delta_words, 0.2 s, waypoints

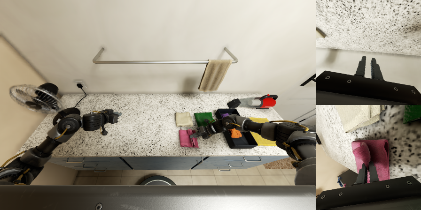R 256 749 322, -68 73 -3, 73 68 3, 8. L -265 579 408, 24 68 70, -94 0 33, 16. Base. Head 0 50. Camera 1040, 0 77 64, 100 0 0

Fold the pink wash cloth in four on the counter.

R right 3 down 2 tipleft 1 close 2 L right 0 B500500500 E500500
